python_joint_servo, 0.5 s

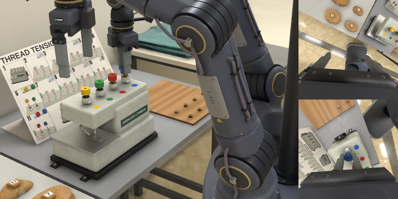R joints -56 39 -74 87 18 76 118, 474 -205 240, 0 0 -100, -73 69 0, 26. L joints -16 14 4 62 -21 110 14, 424 222 430, 0 0 -100, 0 -100 0, 110. Torso joints 401. Base. Camera -12 1118 808, 27 -86 -43, -96 -28 -3
right.servo_j([-0.977, 0.684, -1.285, 1.515, 0.322, 1.325, 2.056])
right.gripper.move(0.026)
left.servo_j([-0.280, 0.241, 0.073, 1.087, -0.368, 1.918, 0.244])
left.gripper.move(0.110)
torso.move(0.401)
base.move(0.000, 0.000, 0.000)

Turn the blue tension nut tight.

right.servo_j([-1.023, 0.846, -1.503, 1.520, 0.529, 1.395, 2.836])
right.gripper.move(0.018)
left.servo_j([-0.280, 0.240, 0.073, 1.088, -0.368, 1.917, 0.244])
